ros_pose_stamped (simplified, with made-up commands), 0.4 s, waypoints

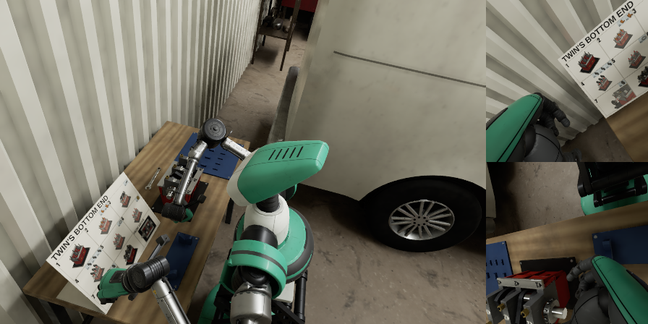R 379 -107 190, 47 -85 -25, -46 0 -89, 48, tips 15 4 124, 15 89 126, 6 43 74, -10 40 66, -22 39 59. L 381 340 282, 0 1 -100, -100 1 0, 22, tips 15 -21 124, 15 -72 125, 6 -43 74, -10 -40 66, -21 -39 60. Base. Camera 88 675 1112, 8 -77 -63, -97 -21 14
right_pose: {position: {x: 0.3786, y: -0.1075, z: 0.1905}, orientation: {x: -0.350, y: 0.708, z: -0.613, w: 0.031}}
right_gripper: {position: 0.0476}
right_thumb: {thumb_x: 0.0151, thumb_y: 0.0038, thumb_z: 0.1245}
right_index: {index_x: 0.0153, index_y: 0.0895, index_z: 0.1255}
right_middle: {middle_x: 0.0064, middle_y: 0.0433, middle_z: 0.0738}
right_ring: {ring_x: -0.0099, ring_y: 0.0400, ring_z: 0.0659}
right_little: {little_x: -0.0216, little_y: 0.0392, little_z: 0.0590}
left_pose: {position: {x: 0.3806, y: 0.3398, z: 0.2816}, orientation: {x: -0.703, y: 0.711, z: 0.004, w: 0.001}}
left_gripper: {position: 0.0222}
left_thumb: {thumb_x: 0.0154, thumb_y: -0.0207, thumb_z: 0.1238}
left_index: {index_x: 0.0153, index_y: -0.0725, index_z: 0.1252}
left_middle: {middle_x: 0.0062, middle_y: -0.0434, middle_z: 0.0741}
left_ring: {ring_x: -0.0100, ring_y: -0.0398, ring_z: 0.0660}
left_little: {little_x: -0.0213, little_y: -0.0388, little_z: 0.0598}
base: {forward: 0.0000, left: 0.0000, turn_left: 0.000}

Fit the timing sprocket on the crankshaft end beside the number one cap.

finished: true
